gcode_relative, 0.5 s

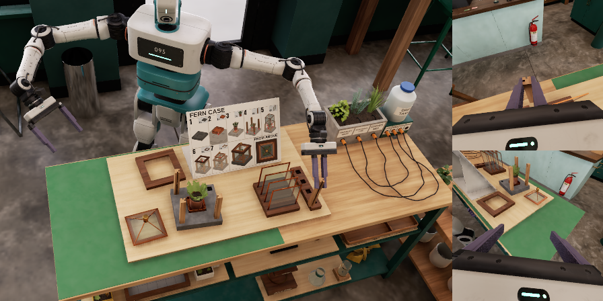R 564 -223 200, 20 76 -62, 97 -26 0, 128. L 421 781 220, 69 33 -64, 44 -90 0, 19. Base. Camera 1596 608 1600, -65 -12 -75, -30 95 11

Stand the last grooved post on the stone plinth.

T2 G91 G1 X82.1 Y-51.1 Z-24.0 A0.1 B0.3 C-20.1 S0.2
